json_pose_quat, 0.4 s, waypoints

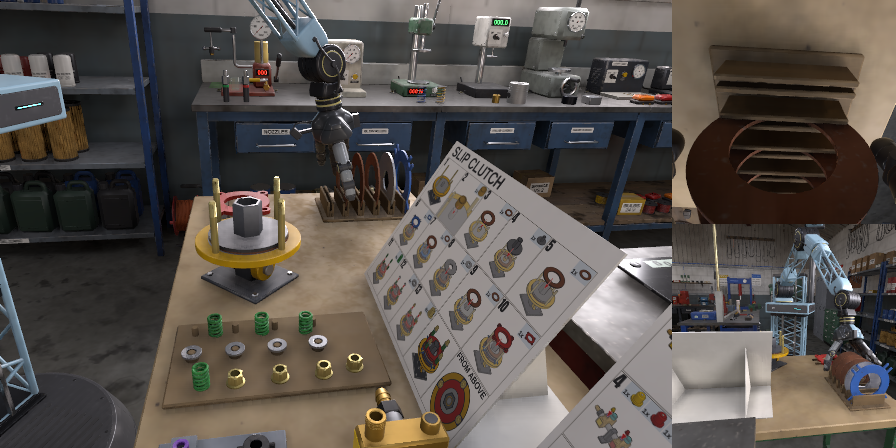R 703 509 925, 19 10 -98, -45 89 0, 151, tips 0 -92 174, 30 125 156, 0 82 179, -30 123 158. Base. Camera 991 -570 1308, -24 88 -41, 96 28 4
{"arm": {"position": [0.703, 0.509, 0.925], "rotation": [0.102, -0.232, 0.967, 0.026], "gripper": 0.151, "thumb": [0.000, -0.092, 0.174], "index": [0.030, 0.125, 0.156], "middle": [0.000, 0.082, 0.179], "ring": [-0.030, 0.123, 0.158]}, "base": [0.000, 0.000, 0.000]}

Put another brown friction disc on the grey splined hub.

{"arm": {"position": [0.704, 0.510, 0.925], "gripper": 0.139, "thumb": [0.000, -0.087, 0.175], "index": [0.030, 0.128, 0.154], "middle": [0.000, 0.075, 0.179], "ring": [-0.030, 0.127, 0.155]}}
